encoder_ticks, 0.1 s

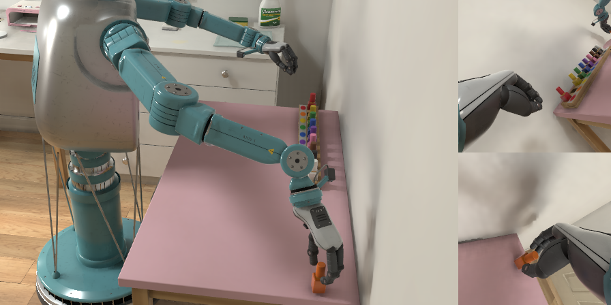R joints 38 86 -37 51 62 -56 62, 360 -833 818, 0 -1 -100, 7 -100 1, 38, tips 15 21 125, 21 73 126, 4 73 125. L joints 88 23 -95 47 7 39 71, 709 47 863, 31 -64 -71, -31 64 -71, 0, tips 14 -43 124, 21 -53 125, 4 -49 125. Torso joints 199. Base. Camera -112 -1529 1560, 31 81 -51, 94 -34 3
2477,3024,1624,2628,2748,1412,2756,38,15,21,125,21,73,126,4,73,125,3044,2310,965,2586,2123,2490,2859,0,14,-43,124,21,-53,125,4,-49,125,199,0,0,2048

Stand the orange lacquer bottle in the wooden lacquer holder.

2474,3026,1623,2627,2752,1415,2755,27,15,26,125,21,68,126,4,69,125,3044,2310,965,2586,2123,2490,2859,0,13,-45,123,21,-51,124,4,-49,125,199,0,0,2048
